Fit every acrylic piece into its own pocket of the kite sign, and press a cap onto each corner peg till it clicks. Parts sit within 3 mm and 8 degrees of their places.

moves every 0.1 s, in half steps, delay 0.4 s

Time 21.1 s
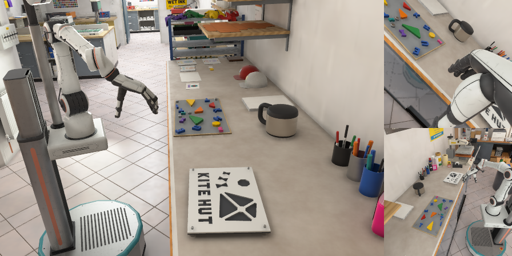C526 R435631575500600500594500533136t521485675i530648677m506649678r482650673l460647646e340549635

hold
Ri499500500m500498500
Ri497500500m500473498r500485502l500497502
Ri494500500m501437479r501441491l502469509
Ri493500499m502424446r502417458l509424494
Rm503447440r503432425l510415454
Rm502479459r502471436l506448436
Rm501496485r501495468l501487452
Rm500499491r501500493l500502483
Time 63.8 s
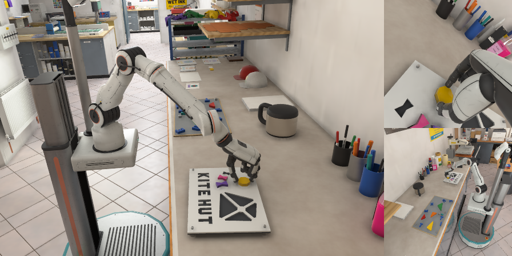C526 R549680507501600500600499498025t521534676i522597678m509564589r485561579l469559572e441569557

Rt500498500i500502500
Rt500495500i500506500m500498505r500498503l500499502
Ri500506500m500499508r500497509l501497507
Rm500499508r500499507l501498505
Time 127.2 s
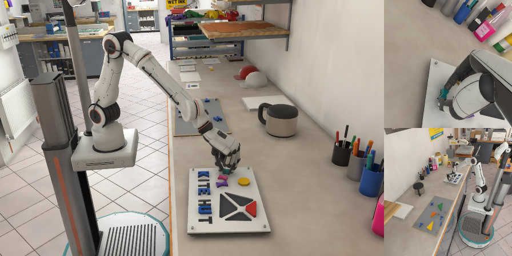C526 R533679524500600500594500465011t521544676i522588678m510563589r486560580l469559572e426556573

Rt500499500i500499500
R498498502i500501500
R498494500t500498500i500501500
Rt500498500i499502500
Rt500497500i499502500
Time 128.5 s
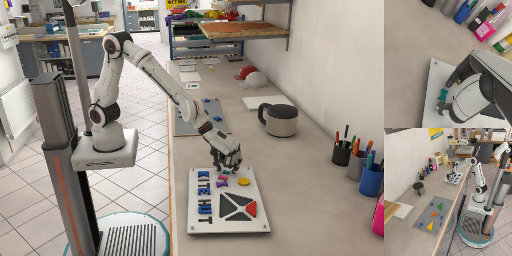C526 R533679524500600500594500465024t521535676i521599678m509562596r486557587l470556578e426556573

R502476572500510500500r500500503l501500503
R500482580500510500500m500500502
R502488580500510500500
R502494584500512500500
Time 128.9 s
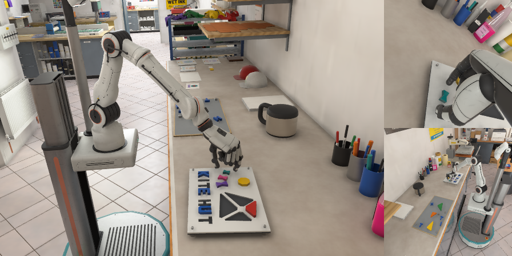C526 R533677527500600500593500464037t521526676i521607678m509562603r486557591l469556582e424555575

R502496584502512502500
R502496594502512502500
R502500610502514500500
R501500624500516500500
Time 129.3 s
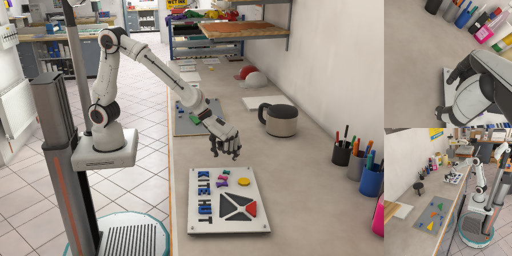C526 R534673543500600500590499457039t521525676i521608678m509562605r486557594l470556584e419552582

R503498628500518500500
R503500626502518500500
R503502626502518502500
R503500628502516502500
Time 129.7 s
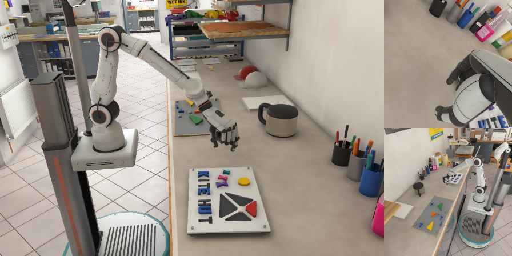C526 R534672564500600500586500448039t521525676i521608678m509562606r486557594l470556584e417551588

R503500628502516502500
R503502624504516502500
R503502626504516502500
R503500624502516502500
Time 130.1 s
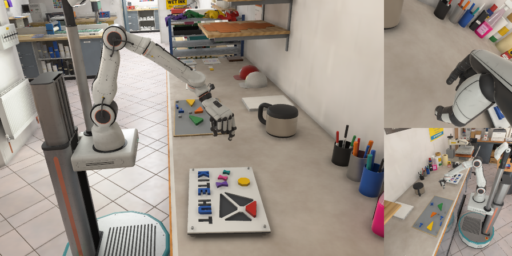C526 R535672588501600499579498438039t521525676i521608678m509562606r486557594l470556584e420552595

R503500626502516502500
R503502628504518502500
R503504624504518502500
R503506622502516502500
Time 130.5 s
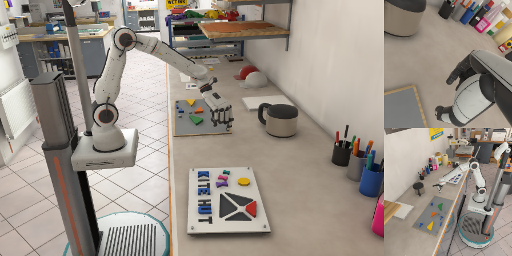C526 R536672619501600499569498428039t521525676i521608678m509562606r486557594l470556584e427555605

R503510618502514502500
R500516602502514502500
R500520584504512502500
R501520556504506502500
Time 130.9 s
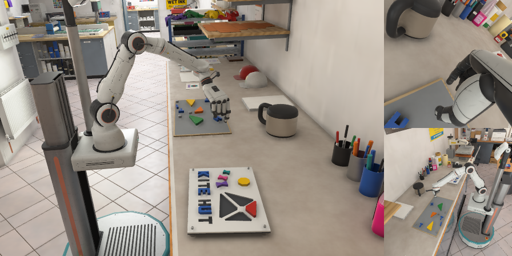C526 R537672642501600499560498420039t521525676i521608678m509562606r486557594l470556584e435563618

R501518530504502502500
R500512512
R500504502
hold
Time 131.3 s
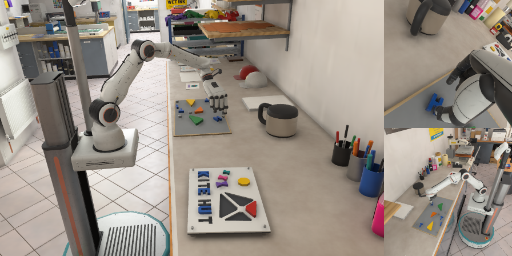C526 R537675669501600498549498413039t521525676i521608678m509562606r486557594l470556584e443575633

hold
R498498498500500500500
R498500498t500503500i500497500
R498512498t500505500i500495500
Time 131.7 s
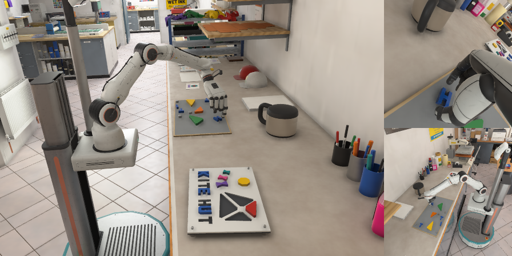C526 R538678673500600499548499412039t521525676i521608678m509562606r486557594l470556584e444579635

R498524498t500505500i500495500
R498524498t500504500i500495500
R500512498t500504500i500495500
Ri500499500
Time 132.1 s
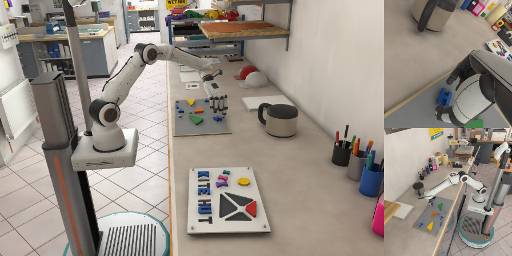C526 R538678673500600499548499412038t521525676i521608678m509562606r486557594l470556584e444579635

Rt501503500
Rt501503500
Rt500503500
Rt500503500
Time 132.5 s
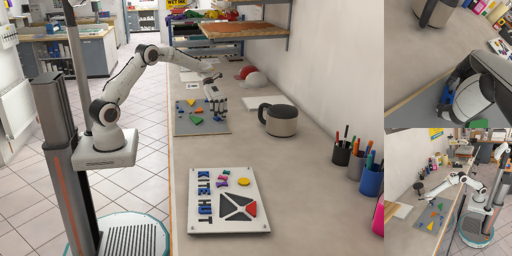C526 R538683674500600499548499412029t521531676i522602678m509562606r486557594l470556584e445580636

Rt500503500
Rt500503500
Rt500503500
Rt500499500i500498500
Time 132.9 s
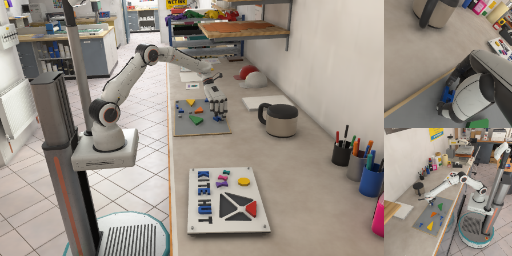C526 R538683673500600500548500412026t522535676i522602678m509562606r486557594l470556584e445580636

Rt500503499i500494499m500500498r500500498l500500499
R498498496t500507498i501490498m500499495r500500496l500500496
R498498494t501509498i501490498r500500496l501501496
Rm500500495r500500496l501501496
Rm500500495r500500496l501501497
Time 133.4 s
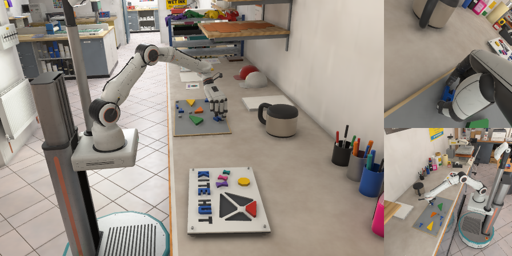C526 R538683673500600500548500412023t522537676i522603678m509562606r486557594l470556584e445580636

Rr500500496l501501497
Rt500509498m500500496r500501496l500501497
R496490494m500500496r500501496l500501497
R496478488
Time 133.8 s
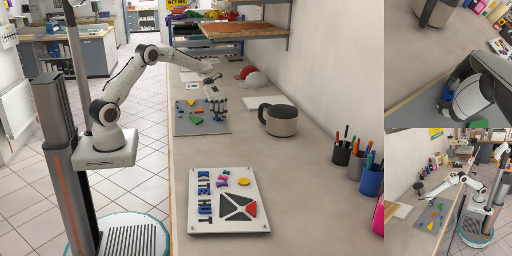C526 R538683673500600500548500412022t522537676i522600678m509561600r486557589l470557580e445580636

R493464468500498500500m500501496r499501496l500501497
R489456434500490500500
R484456402500484500500
R479466382500482500500m500502498r500502499l500500499
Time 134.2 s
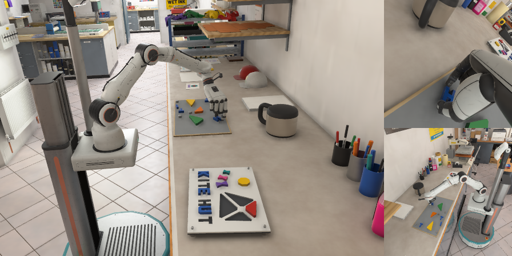C526 R538683673500600500548500412022t522538676i522600678m509561595r486558585l470558576e445579636

R479480374500482500500
R479490374500482500500
R479496372498480500500
R477496372498480500500
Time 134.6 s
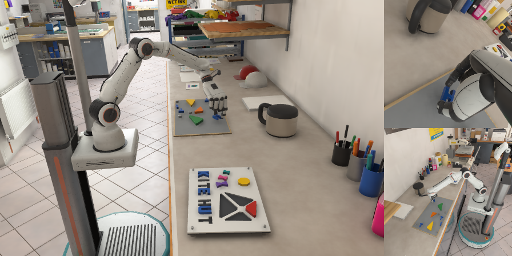C526 R536675660500600500554500416022t522538676i522600678m509562591r486559581l469559573e439569626

R477496370498482498500
R479496370498482498500
R479498372498482500500
R479498372498482500500
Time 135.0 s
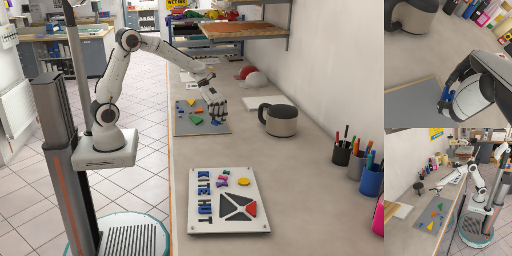C526 R532672633500600500566500425023t522538676i522600678m509564589r486560580l469559572e428557610

R479498370498482498500
R479496372498482498500
R479496372498482498500
R481496380498484498500
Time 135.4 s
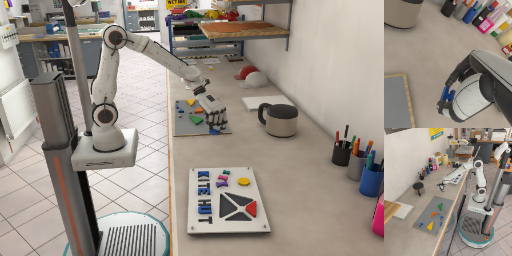C526 R527672605500600501577501436023t522538676i522600678m509564589r486560580l469559572e416551597

R484498390498484498500
R486496408498488498500
R488496422496490500500
R488496432496490500500
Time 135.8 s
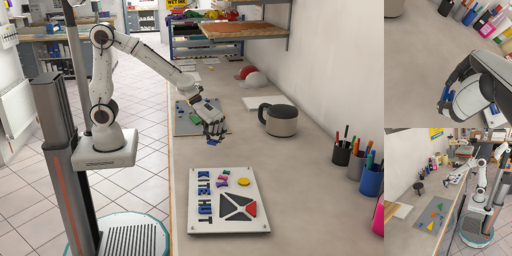C526 R523672578500600501585501448023t522538676i522600678m509564589r486560580l469559572e407549591

R491496436498492500500
R491496438498492500500
R491498440498492500500
R489500442498492498500
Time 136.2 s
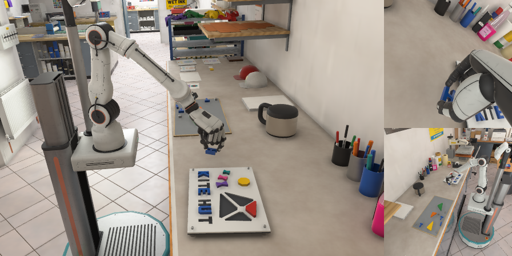C526 R520672558500600501590500457023t522538676i522600678m509564589r486560580l469559572e405549588

R489500440498492498500
R487498434498490500500
R486498428498488500500
R484500414498486500500
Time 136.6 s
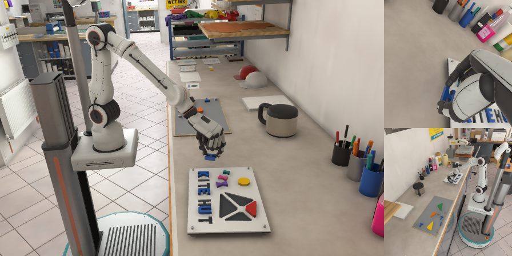C526 R518672546500600500593500463023t522538676i522600678m509564589r486560580l469559572e407549585

R484500402500486500500
R481500388500484500500
R479500380498482500500
R479504378498482500500
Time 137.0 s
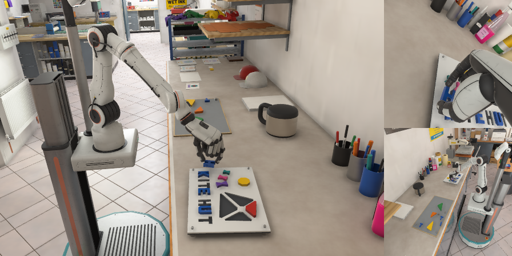C526 R516672531501600500596499470023t522538676i522600678m509564589r486560580l469559572e409550581

R479506382498482500500
R482510398500484500500
R486512418498488500500
R491514446498492500500
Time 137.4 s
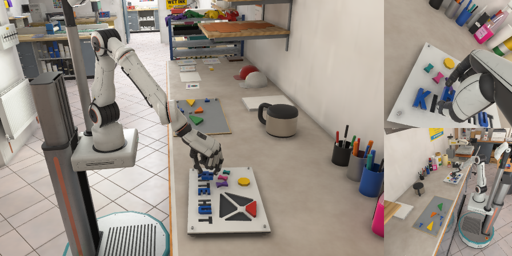C526 R513672511501600500598499481023t522538676i522600678m509564589r486560580l469559572e416553570

R493514472
R496510488
hold
hold
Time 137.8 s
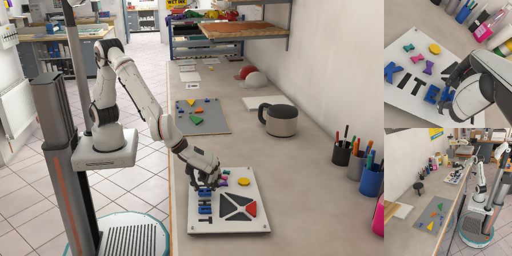C526 R509675485500600500600500495023t521538676i522600678m509564589r486560580l469559572e421560554

hold
hold
hold
R500498506
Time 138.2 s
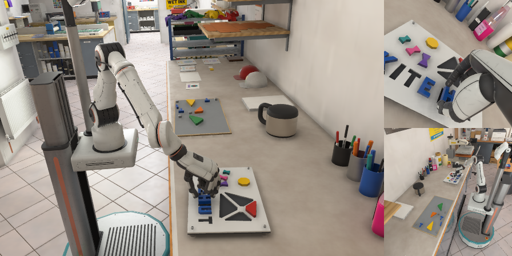C526 R508677481500600500600500497023t521538676i522600678m509564589r486560580l469559572e422563551

Rt502509499r499501499
hold
hold
hold
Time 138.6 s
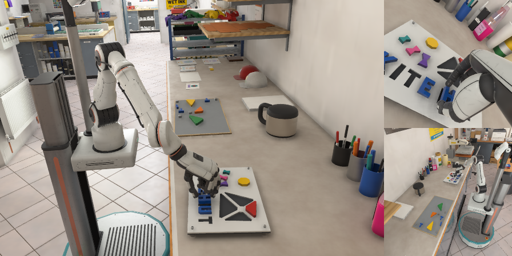C526 R508677481500600500600500496023t521538676i522600678m509564589r486560580l469559572e422563551

hold
R498500500500498500500
R496504500
R498506500
R498506502
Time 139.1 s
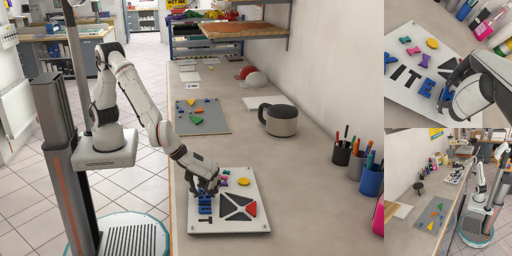C526 R508677481500600500600500496023t523538677i522600678m509564589r485561579l469559572e422562551

R498506502
R498508502t500509498
hold
hold
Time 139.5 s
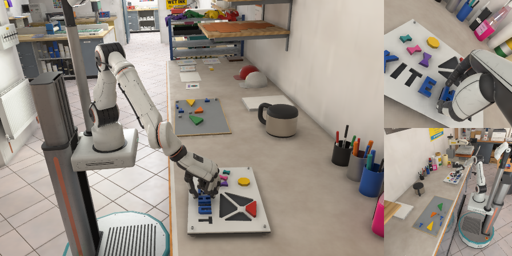C526 R508678481500600500600500497023t523538677i522600678m509564589r485561579l469559572e422563550

R500498502
hold
Rt500507498i501493499
R498500502t500503500i500498500
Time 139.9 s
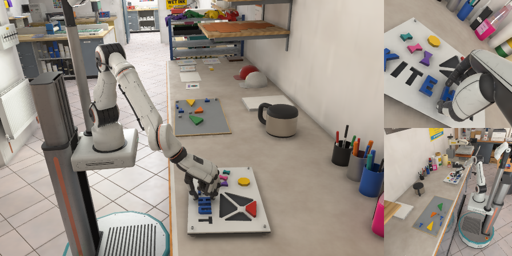C526 R508680481500600500600500497023t522538677i522600678m509564589r485561579l469559572e423563550

Rt500499500i500501500
R498496502t500499500i500501500
R498494502t500498500i500501500
R498494502t500498500i500502500
Rt500494500i500505500m500499502r500499501l500499501
Rt500492500i500504500m500499507r500498506l501498505
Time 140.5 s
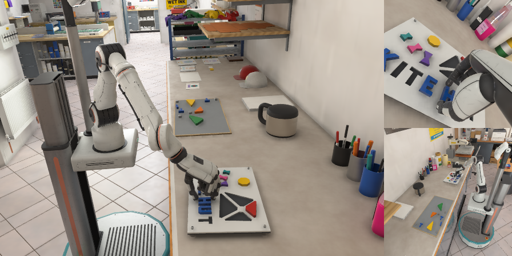C526 R508680481500600500600500497024t522537677i522601678m509564589r485561579l469559572e423563550

Ri500501500m500497510r500498505l501498504
R500496504t499497500m500498511r500498509l501498507
R498486512t499493500i500505500m500500508l501500505
R499476526500498500500t500492500i500508500m500501505r500499506l500500504
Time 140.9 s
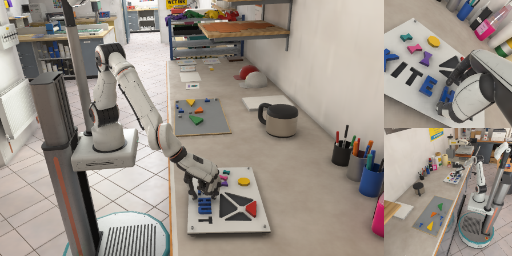C526 R508679481500600500600500497031t522532677i522605678m509564590r485560580l468559573e423563550

R497470560500496500500t500493500l501500502
R494472596500494500500m500500502r500500503l500500502
R493478620500492500500l501500502
R493486632500492500500
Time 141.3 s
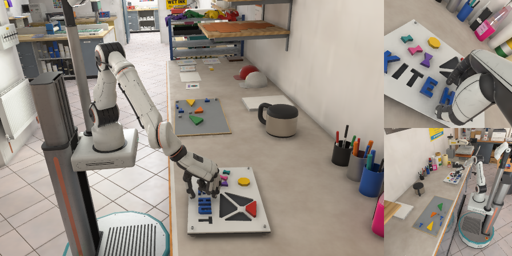C526 R508678483500600500600500497039t521525677i522608678m509562603r486557590l469557581e422563551

R493494636502492502500l501499501
R493498638502492502500
R495498634502492500500
R493500638502490500500
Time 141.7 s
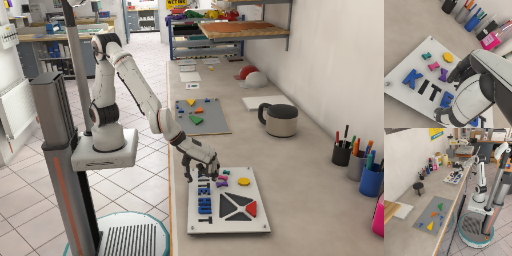C526 R507673503501600499600499502046t522520677i522613678m509562605r486557593l469556583e417556563

R493500634502490500500
R493498634504492500500
R493498634504492500500
R493500634504490500500
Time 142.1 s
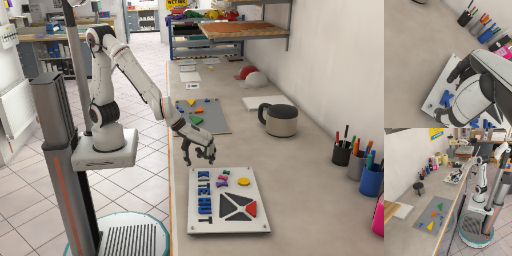C526 R506672533501600499600499507047t521520677i522613678m509562606r486557594l470556584e408550579

R495500634502490500500
R495498636502492500500
R493496638504492500500
R493496636504492500500
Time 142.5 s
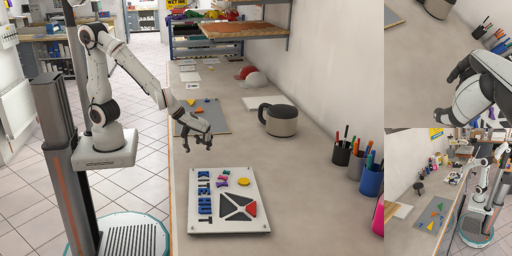C526 R504672562501600499599500514047t521520677i522613678m509562606r486557594l470556584e397548589

R495498626504492500500
R497496618504492500500
R495496612504492500500
R494496606504492500500
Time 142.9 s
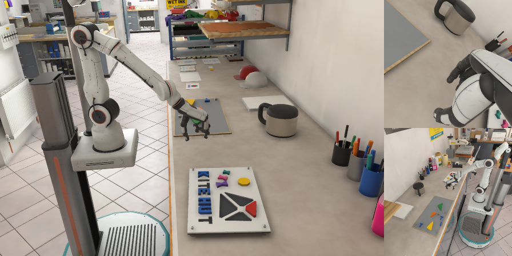C526 R503672591500600498598500520047t522520677i522613678m509562606r486557594l470556584e388548592

R494496604504494500500
R496496606504494500500
R496498604504494500500
R495500614504494500500
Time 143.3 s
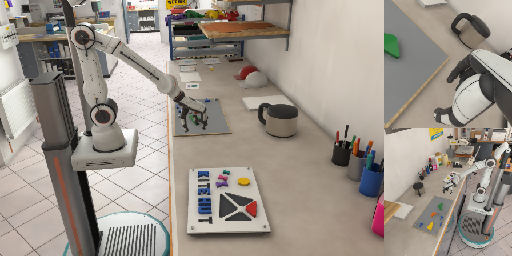C526 R501673615500600498597500525047t522520677i522613678m509562606r486557594l470556584e387548590

R493500628504492500500
R493500636502492500500
R493500636502492500500
R493500634504492500500
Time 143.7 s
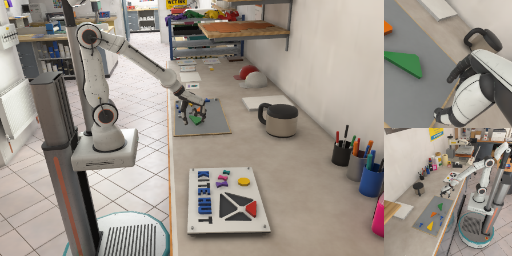C526 R501672637501600499596500529047t522520677i522613678m509562606r486557594l470556584e392548590

R495500634504490500500
R495498632502490500500
R495498632502492500500
R495498632504492500500
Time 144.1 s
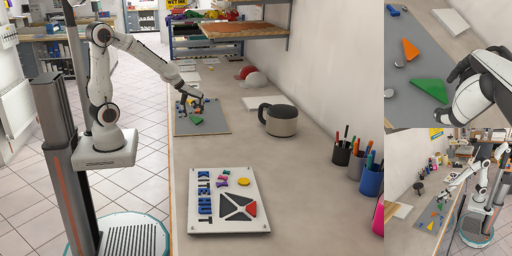C526 R499672667501600499594500535047t522520677i522613678m509562606r486557594l470556584e402549596

R495498634504492500500
R495498632504492500500
R495498634504492500500
R497502628502492498500
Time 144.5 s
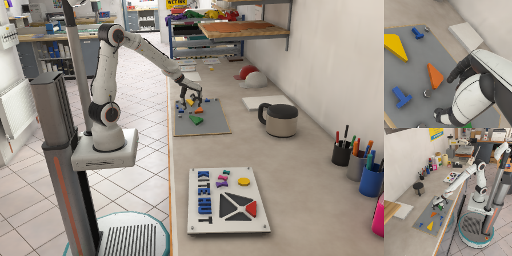C526 R498672696500600498591500541047t522520677i522613678m509562606r486557594l470556584e411552610

R497508622502492498500
R496514604504492498500
R498518582504494500500
R501518552
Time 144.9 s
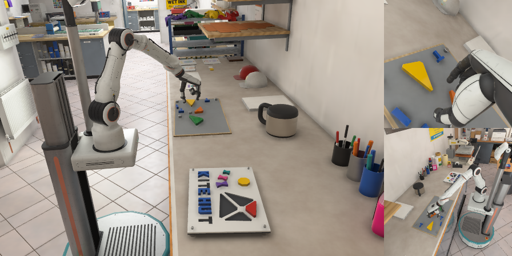C526 R496673725500600499589501546047t522520677i522613678m509562606r486557594l470556584e418559626

R503516528504498498500
R502510510
hold
R502500498
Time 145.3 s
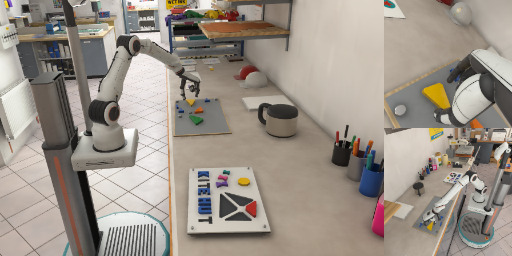C526 R495676746500600499587501550047t522520677i522613678m509562606r486557594l470556584e423569641

hold
hold
hold
hold
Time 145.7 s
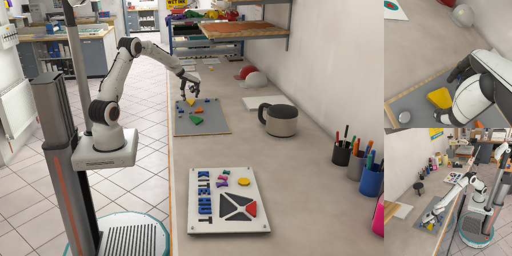C526 R495679749500600500586500551047t522520677i522613678m509562606r486557594l470556584e424572644

R500496494
R500498492
hold
hold
hold
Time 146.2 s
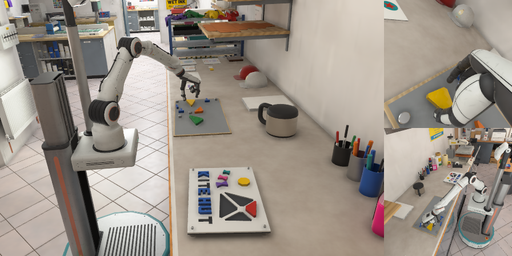C526 R496679749501600500586499550047t522520677i522613678m509562606r486557594l470556584e424572644

R498512498t500505500i500496500
R498524498t500506500i500495500
R498524498i500495500
R498510498t500505500i500495500
R498502498t500504500i500495500
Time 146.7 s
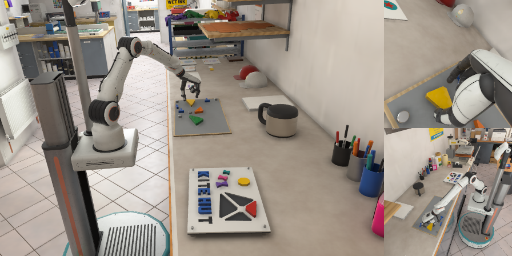C526 R496679748501600500586499550047t522520677i522613678m509562606r486557594l470556584e424572644

Rt500504500i500495500
Rt500505500i499500500
Rt500505500i500501500
Rt500502500i500497500
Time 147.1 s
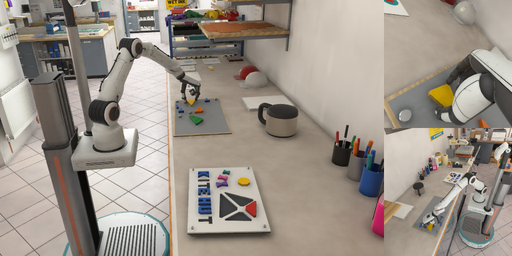C526 R496683748500600500586500550037t522526677i522607678m509562606r486557594l470556584e424573645

Rt500505499i501491499m500500497r500500498l500500499
Rt500509498i501487498m500499495r500500496l501500496
Rt501511498i501487498r500500496l501501496
R500494496t501513498i501487498m500500495r500500496l501501496
